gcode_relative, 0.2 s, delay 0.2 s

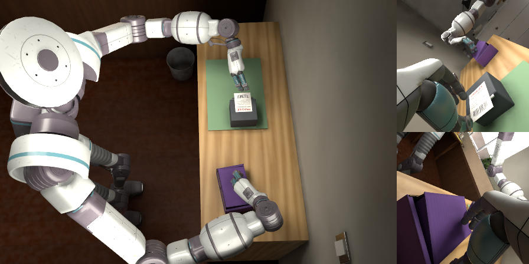R 701 -162 890, 20 43 -88, -70 69 18, 79, tips 21 8 153, 30 107 155, 6 107 155. L 709 302 946, 34 -31 -89, -2 94 -34, 35, tips 21 -30 153, 30 -86 155, 6 -86 154. Base. Camera 537 -596 2393, -2 42 -91, 100 -2 -3

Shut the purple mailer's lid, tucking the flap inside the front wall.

T1 G91 G1 X-2.9 Y-0.3 Z0.0 A-3.9 B-4.1 C2.2 S83.8
T1 M100 (index) 0.0 1.2 0.0
T2 G91 G1 X0.0 Y0.0 Z0.0 A0.0 B0.0 C0.0 S35.4
